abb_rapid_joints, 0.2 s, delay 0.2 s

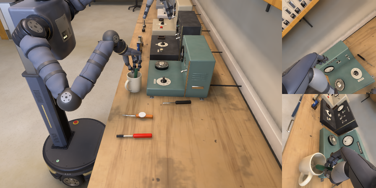R joints 43 36 -38 123 51 -86 -6, 495 -117 136, 23 -14 -96, 52 85 0, 7, tips 17 35 123, 22 52 122, 2 62 125, -10 43 56, -22 42 51. L joints 119 7 -92 72 -96 84 -115, 603 -39 380, 0 0 -100, -100 0 0, 96, tips 15 12 123, 21 -106 124, 4 -106 125, -13 -107 122, -28 -104 102. Torso joints 712. Camera 606 -1004 655, -7 79 -60, 100 8 -1
T_ROB_R: MoveAbsJ [43.1,36.4,-37.9,123.2,51.0,-85.9,-5.8], vmax, fine, tool0;
T_ROB_R: g_MoveTo 7.1;
T_ROB_R: Set_thumb [17.2,34.9,123.1];
T_ROB_R: Set_index [22.2,52.3,121.8];
T_ROB_R: Set_middle [2.2,61.7,125.1];
T_ROB_R: Set_ring [-10.5,43.1,55.6];
T_ROB_R: Set_little [-22.1,42.1,50.7];
T_ROB_L: MoveAbsJ [119.0,7.3,-92.4,71.5,-96.4,84.3,-115.2], vmax, fine, tool0;
T_ROB_L: g_MoveTo 96.0;
T_ROB_L: Set_thumb [15.0,12.0,123.1];
T_ROB_L: Set_index [21.1,-105.6,124.2];
T_ROB_L: Set_middle [4.0,-106.2,125.3];
T_ROB_L: Set_ring [-12.6,-106.9,121.5];
T_ROB_L: Set_little [-28.2,-104.4,102.2];
Set_torso [712.0];

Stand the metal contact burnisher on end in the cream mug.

T_ROB_R: MoveAbsJ [44.1,36.1,-37.7,123.3,51.7,-86.9,-5.4], vmax, fine, tool0;
T_ROB_R: g_MoveTo 31.1;
T_ROB_R: Set_thumb [15.0,23.4,124.2];
T_ROB_R: Set_index [23.6,69.3,124.8];
T_ROB_R: Set_middle [5.6,70.8,125.1];
T_ROB_R: Set_ring [-10.4,41.1,63.0];
T_ROB_R: Set_little [-21.4,39.6,56.6];
